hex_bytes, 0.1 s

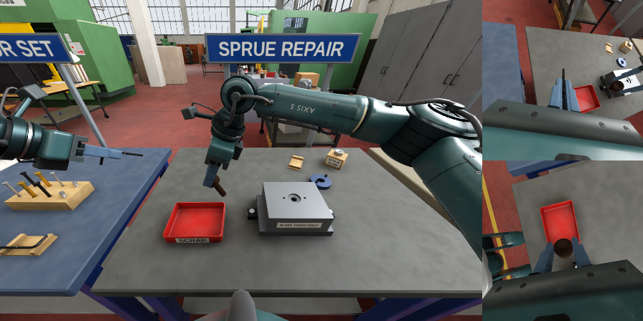R -79 259 309, -37 93 0, -1 0 100, 35. L -305 205 325, 40 63 67, 90 -14 -40, 4. Base. Head 0 34. Camera 445, 0 57 82, 100 0 0

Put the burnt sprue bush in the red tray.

800800800800800800FF3800800800800800800FFF7EA8AD802800800
